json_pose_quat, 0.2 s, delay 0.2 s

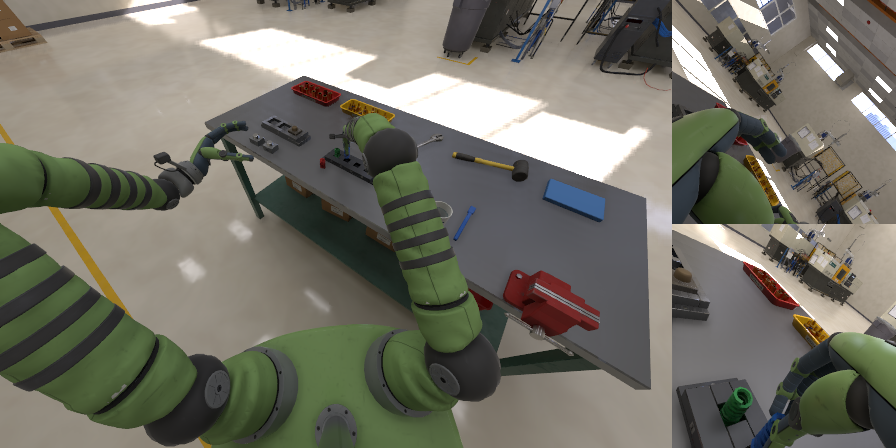R 906 -153 81, 24 -2 -97, 97 -6 24, 23, tips 15 24 147, 23 61 144, 6 62 144. L 627 182 331, 22 -97 2, -97 -23 -10, 118, tips 15 27 141, 23 -110 144, 6 -110 144. Camera 47 -7 702, 59 -7 -81, -11 -99 0
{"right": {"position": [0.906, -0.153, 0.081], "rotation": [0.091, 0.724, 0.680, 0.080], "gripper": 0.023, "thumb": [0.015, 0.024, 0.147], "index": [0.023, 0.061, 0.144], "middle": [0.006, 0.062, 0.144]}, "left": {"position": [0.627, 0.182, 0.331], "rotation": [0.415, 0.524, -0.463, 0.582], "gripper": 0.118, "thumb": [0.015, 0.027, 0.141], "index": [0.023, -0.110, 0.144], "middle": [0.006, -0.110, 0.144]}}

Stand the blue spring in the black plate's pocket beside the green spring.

{"right": {"position": [0.903, -0.154, 0.076], "rotation": [0.092, 0.722, 0.682, 0.073], "gripper": 0.008, "thumb": [0.016, 0.037, 0.147], "index": [0.021, 0.052, 0.140], "middle": [0.006, 0.056, 0.141]}, "left": {"rotation": [0.415, 0.524, -0.464, 0.582]}}
